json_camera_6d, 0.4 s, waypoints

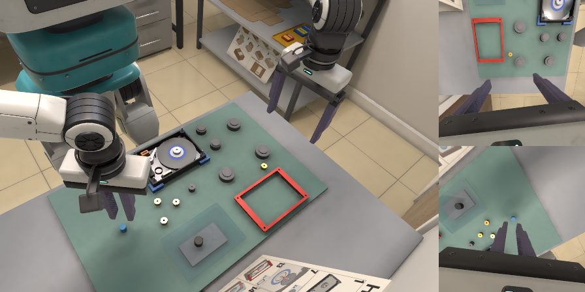R -190 130 604, -9 62 78, -99 -11 -2, 23. L 167 -56 700, -9 62 78, -71 -59 39, 112. Base. Camera 634, 9 -62 -78
{"right": {"position": [-0.190, 0.130, 0.604], "rotation": [-0.066, 0.777, -0.626, -0.994, -0.105, -0.025], "gripper": 0.023}, "left": {"position": [0.167, -0.056, 0.700], "rotation": [-0.697, 0.521, -0.493, -0.712, -0.585, 0.389], "gripper": 0.112}, "base": [0.000, 0.000, 0.000]}

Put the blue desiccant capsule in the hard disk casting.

{"right": {"position": [-0.195, 0.142, 0.604], "rotation": [-0.122, 0.771, -0.626, -0.989, -0.150, 0.007], "gripper": 0.023}, "left": {"position": [0.167, -0.056, 0.701], "rotation": [-0.697, 0.521, -0.492, -0.712, -0.585, 0.389], "gripper": 0.112}, "base": [-0.001, 0.000, 0.000]}
